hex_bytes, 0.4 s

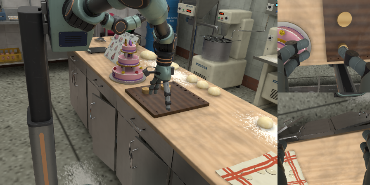R 115 461 966, 0 100 0, -35 0 94, 126, tips 0 -75 146, 12 74 147, -12 74 147. L 161 428 1712, 0 100 0, 36 0 -93, 50, tips 0 34 145, 12 -33 146, -12 -32 147. Base. Camera 727, 2 41 91, 100 -6 0

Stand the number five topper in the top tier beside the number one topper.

done
